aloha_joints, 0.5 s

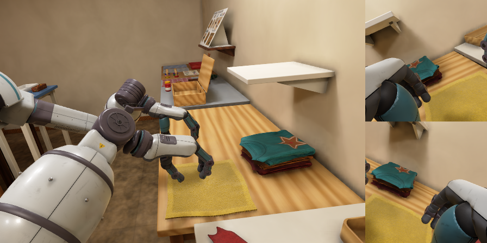R joints 100 46 -61 119 35 -76 69, 790 -98 122, 26 17 -95, 96 -1 26, 41, tips 21 28 153, 30 89 154, 6 89 155. L joints 82 32 -37 119 27 -87 51, 789 81 121, 26 -18 -95, -97 1 -26, 41, tips 21 -27 153, 30 -89 154, 6 -88 154. Torso joints 288. Base. Camera 753 -588 493, 5 92 -40, 99 -9 -7
[1.429, 0.554, -0.643, 2.078, 0.465, -1.524, 0.886, 0.34, 0.021, -0.027, 0.153, 0.030, -0.089, 0.154, 0.006, -0.088, 0.154, 1.752, 0.805, -1.071, 2.083, 0.613, -1.329, 1.198, 0.34, 0.021, 0.028, 0.153, 0.030, 0.089, 0.154, 0.006, 0.089, 0.155, 0.288, 0.000, 0.000, 0.000]

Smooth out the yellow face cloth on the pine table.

[1.415, 0.541, -0.649, 2.031, 0.495, -1.531, 0.875, 0.34, 0.021, -0.027, 0.153, 0.030, -0.089, 0.154, 0.006, -0.088, 0.154, 1.734, 0.790, -1.076, 2.037, 0.658, -1.329, 1.173, 0.34, 0.021, 0.027, 0.153, 0.030, 0.089, 0.154, 0.006, 0.089, 0.154, 0.288, 0.000, 0.000, 0.000]
